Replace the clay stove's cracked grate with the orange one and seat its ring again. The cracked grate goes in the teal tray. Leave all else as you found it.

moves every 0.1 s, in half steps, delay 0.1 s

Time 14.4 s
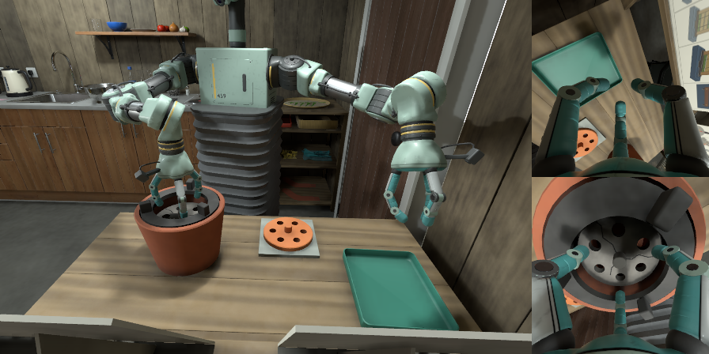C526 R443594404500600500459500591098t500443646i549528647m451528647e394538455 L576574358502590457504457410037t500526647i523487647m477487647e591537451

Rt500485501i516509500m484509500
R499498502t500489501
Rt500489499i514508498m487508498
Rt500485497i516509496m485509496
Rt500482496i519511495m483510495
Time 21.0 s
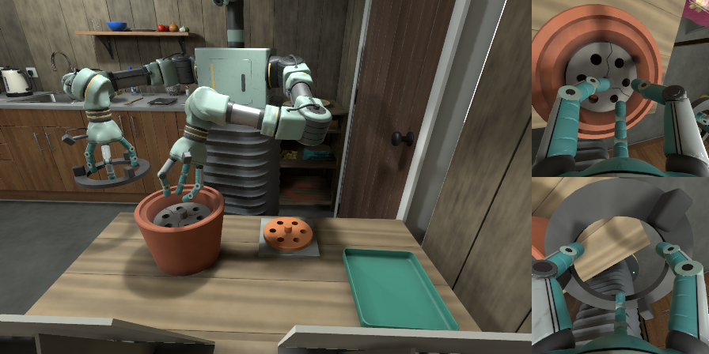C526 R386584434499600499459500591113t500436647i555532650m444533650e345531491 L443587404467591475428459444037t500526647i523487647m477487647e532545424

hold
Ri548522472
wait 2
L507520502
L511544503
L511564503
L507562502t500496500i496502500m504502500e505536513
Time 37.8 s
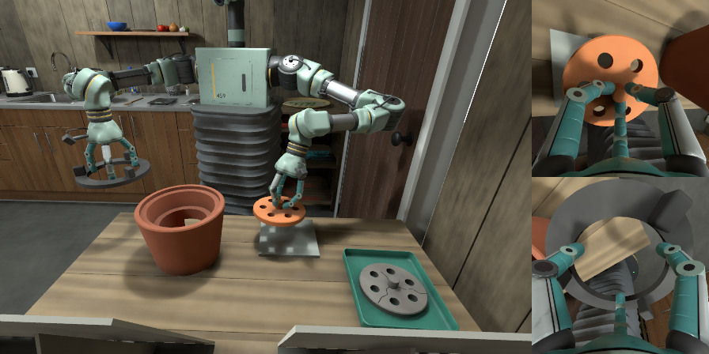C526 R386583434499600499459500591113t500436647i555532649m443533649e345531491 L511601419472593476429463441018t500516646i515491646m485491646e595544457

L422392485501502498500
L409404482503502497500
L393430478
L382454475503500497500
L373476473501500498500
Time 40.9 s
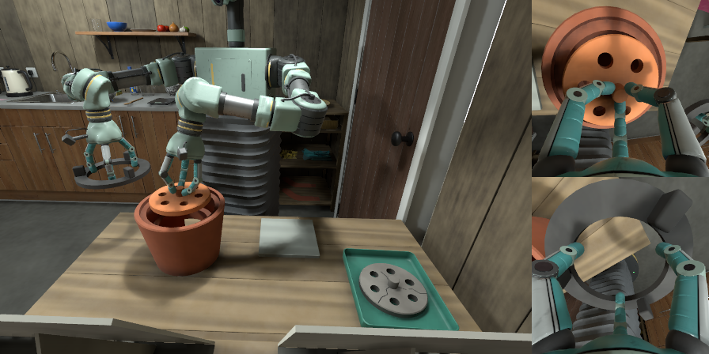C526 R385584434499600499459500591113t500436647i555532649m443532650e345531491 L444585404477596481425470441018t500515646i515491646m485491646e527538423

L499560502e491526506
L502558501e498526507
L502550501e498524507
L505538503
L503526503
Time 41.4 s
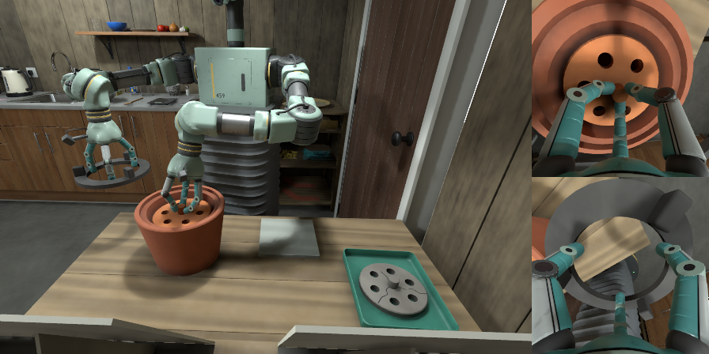C526 R385584434499600499459500591113t500436647i555532649m443532650e345531491 L444599403480596481424472441018t500515646i515491646m485491646e526544424

L503512503
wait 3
Lt500486493i481511488m520513487
Lt500497499i495503498m505503498
L502494501t500501500i501500500m499500500
Lt500502500i502499500m498499500
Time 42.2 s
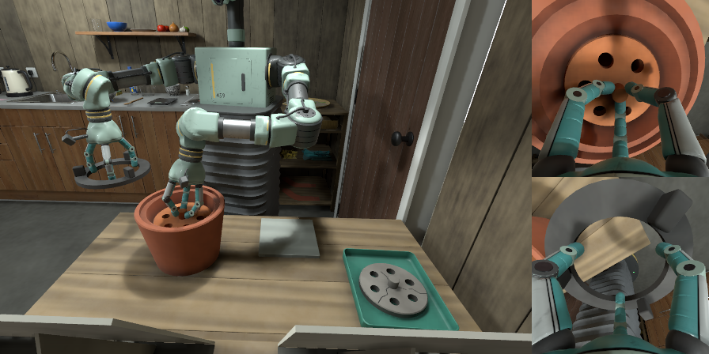C526 R385584434499600499459500591113t500436647i555532649m443532650e345531491 L444601404479596481424472441020t500517646i516491646m484490647e526547425

Lt500503500i502499500m498498500
Lt500505500i504498500m496498500
L503496503t500507500i506497500m495497500
Lt500506500i505498500m496498500
hold
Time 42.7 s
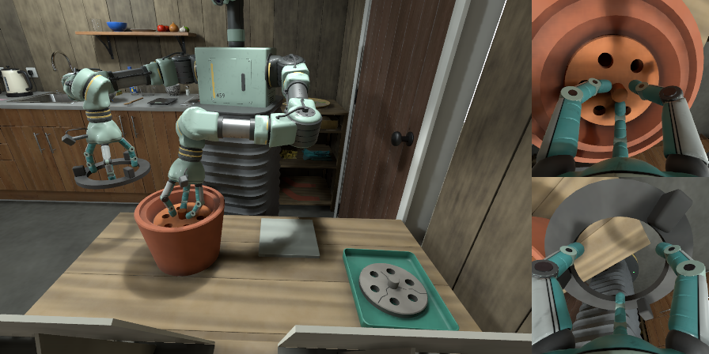C526 R385584434499600499459500591113t500436647i555532649m443532650e345531491 L444601404479596481424472441033t500524646i521488646m479487647e526546425

Ri548521473
hold
Rm455524473
Rt500470490
R504494501 L502496501t500503500i502498500m497499500
R521494493i548522473 L502478501t500512500i510494500m490495500
R543496483 L504454501t500519500i516490500m484491500
R572496467t500470491m455523472e545510441 L511424501t500524500i521488500m479488500
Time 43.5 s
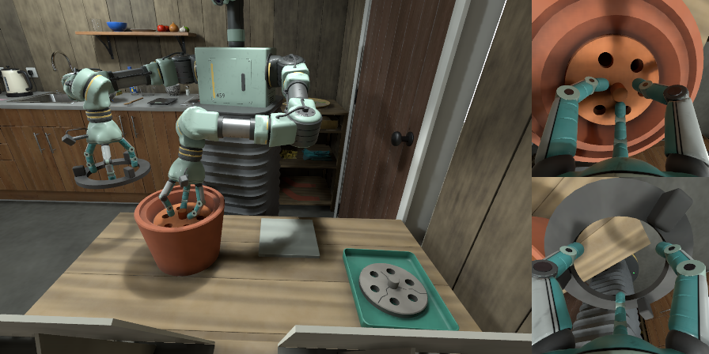C526 R386584434499600499459500591113t500436647i555531649m443533650e345531491 L444600404479596481424472441044t500530646i526485647m474485647e526546425

R594496455e563512424 L523404502t500525500i523487500m477487500
R608496447e579514413 L550410501499492502500t500525500i524486500m476486500
R614498445499500502500t500471491 L579430502497482505500t500527500i524486500m477486500
R616498447 L606458503495474505500t500519500i518490499m482489499
R616498445 L618470502495474505500i510494499
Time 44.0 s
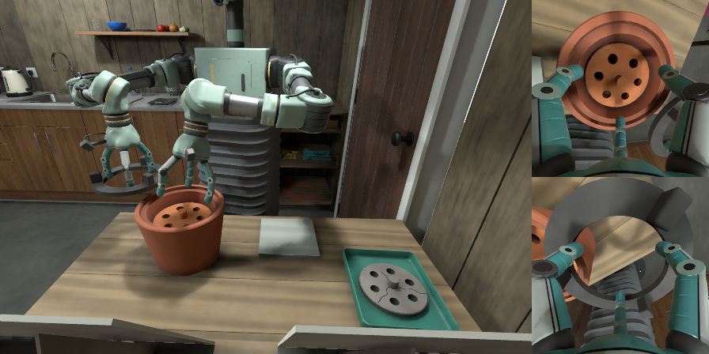C526 R405584424499600500459500591113t500435647i556531649m444532650e358533475 L451584403479595479427470438125t500571647i561465648m439465648e533536422

R614496445 L623476503495474505500t500504499m496498499
R614498445t500472491 L623480503497474505500t500502500
R610502446i547524473 L623480503497474505500t500501500
R605508450 L622480501495474505500
R583510460 L618480502495474505500
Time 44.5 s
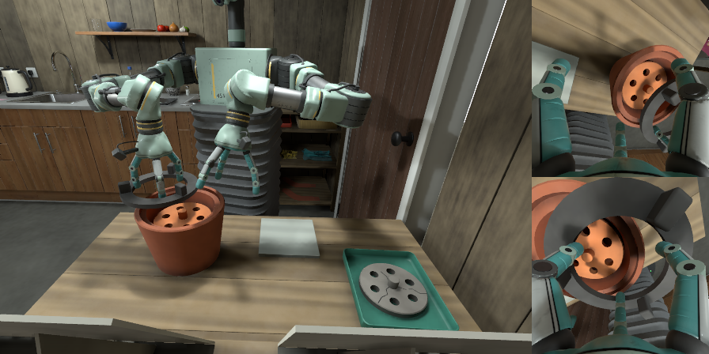C526 R431585411498600499459500591113t500435647i556531649m444533650e381532459 L478578403480594471442465426142t500583647i571459647m429459647e558534428

R559508474t500472492e570512476 L613480504495476503500
R533504485 L594482502497480503500
R517502495 L569486503499484502500
R506498498 L538492504
Ri547524473 L518494504500496500500
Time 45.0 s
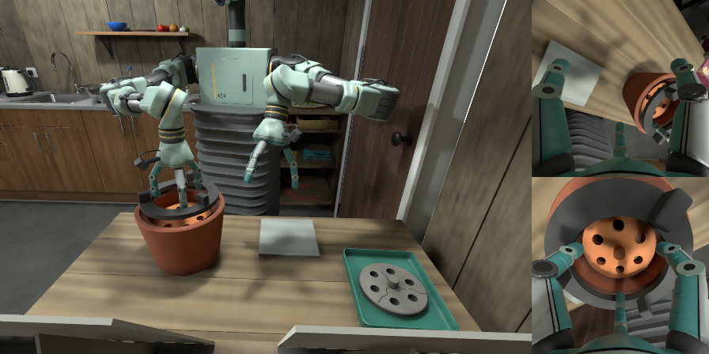C526 R444588404498600499459500591113t500436647i555531649m443533650e394534454 L501575403482592465457460419142t500582647i571459647m429459646e579532439

hold
hold
Rt500472492
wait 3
L497498503
L495498503
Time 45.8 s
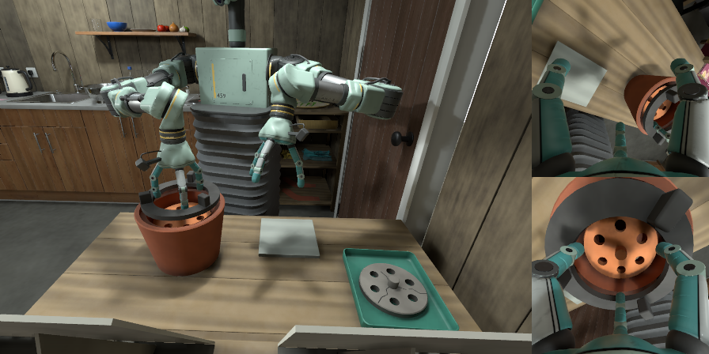C526 R444588404498600499459500591113t500436647i555532649m443533650e395534454 L504574403482592465459460418142t500582647i571459647m429459646e581532440

L495498503
hold
L497496503
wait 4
R496512501
R494526500502500499500
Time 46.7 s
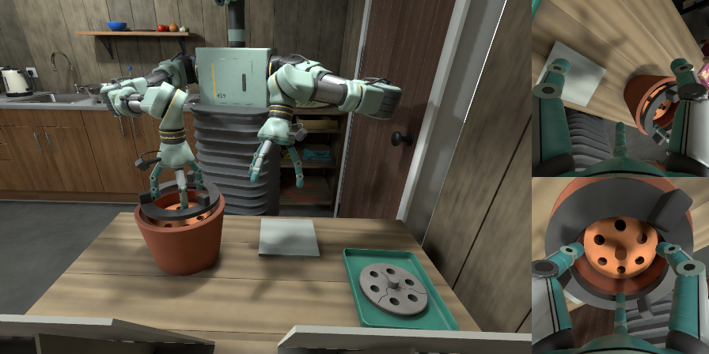C526 R444588404498600499459500591113t500436647i555532649m443533650e395534454 L503574403482592465459460418142t500582647i571459647m429459646e581532440

R494534502t500471491
R496526501
R499514502
hold
hold
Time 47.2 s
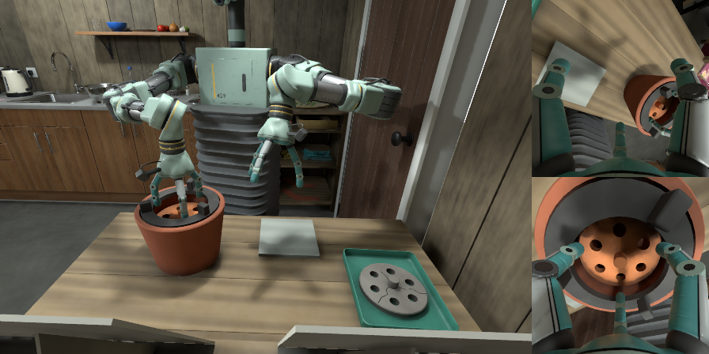C526 R444594403498600500459499591113t500436647i555532649m443533650e396538454 L503575402482592465459460418142t500582647i571459647m429459646e581532440

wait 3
Rt500490498i521510492m478511490
R497494505t500506500i502501497m497501496
R497492505t500508500i498499498m501499497
R497488505t500508499i494496498m505497498
R499474502t500500499i493496499m509495499
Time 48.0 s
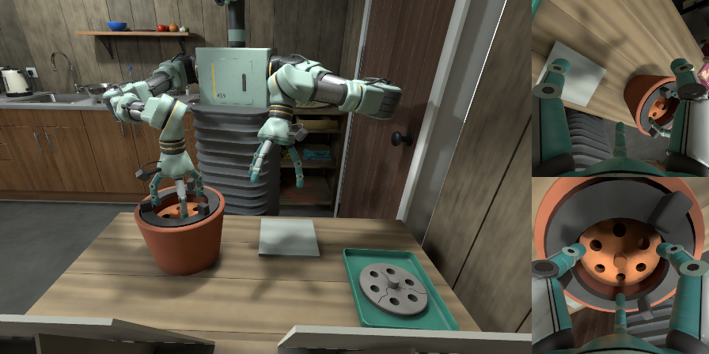C526 R444594403498600500459499591110t500440647i555532647m443533647e395538455 L503574403482592465459460418142t500582647i571459647m429459646e581532440

R499454502t500499500i496498500m504498500
R497424505i498498500m504497500
R491404513498500501500t500494500i506503500m495503500
R475402531490500494500t500486500i514508500m488507500
R455418551480500487500t500479500i520512500m481511500
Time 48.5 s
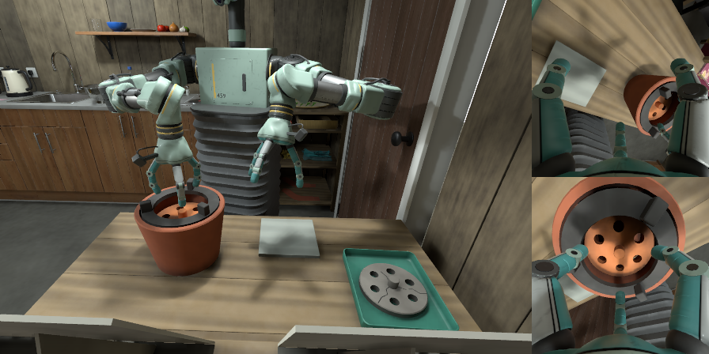C526 R443583404498600499459500591101t500441647i550528647m450529646e394530454 L503575403482592465459460418142t500582647i571459647m429459646e581532440

R436438572472500478500t500483500i516509500m485509500
R425450584469500475500t500492500m491505500
R422456589469500475500t500497500m497502500
R425458586469500477500
R440466571475500482500
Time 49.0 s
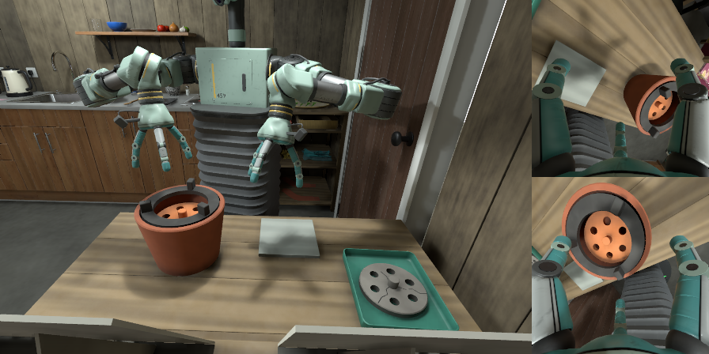C526 R431568418512597479461524589142t500419647i571541647m429541647e367531467 L503574403482592465459460418142t500582647i571459647m429459646e581532440

R456474553482500486500
R475484531490500492500
R489492513
hold
hold
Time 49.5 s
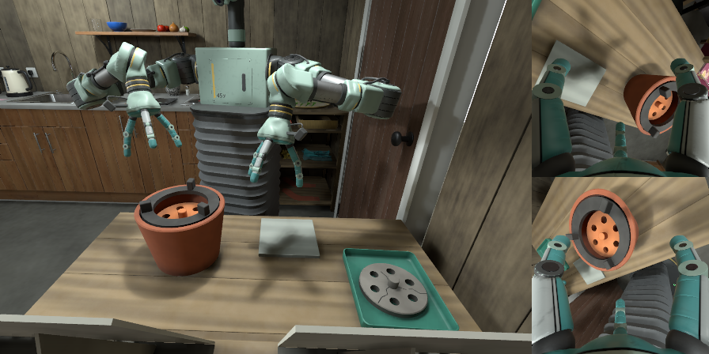C526 R422563428521591466464540584142t500418647i571541647m429541647e353535481 L503574403482592465459460418142t500582647i571459647m429459646e581532440

hold
hold
hold
hold
hold
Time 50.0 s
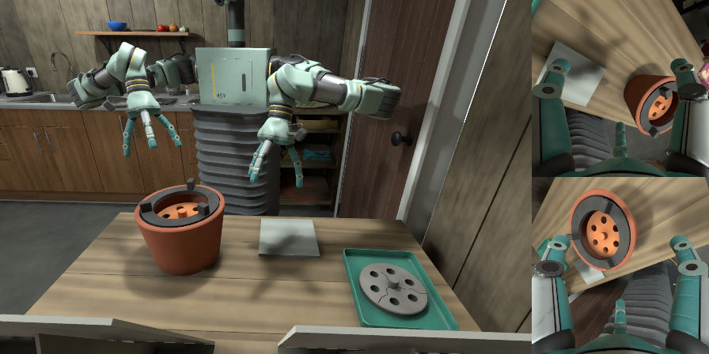C526 R422563428521592466464540584142t500418647i571541647m429541647e353535481 L503574403482592465459460418142t500582647i571459647m429459646e581532440

hold
hold
hold
hold
hold
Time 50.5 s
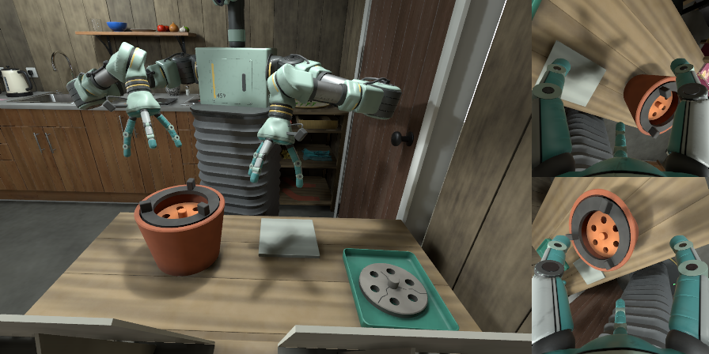C526 R422563428521592466464540584142t500418647i571541647m429541647e353535481 L503574403482592465459460418142t500582647i571459647m429459646e581532440

done
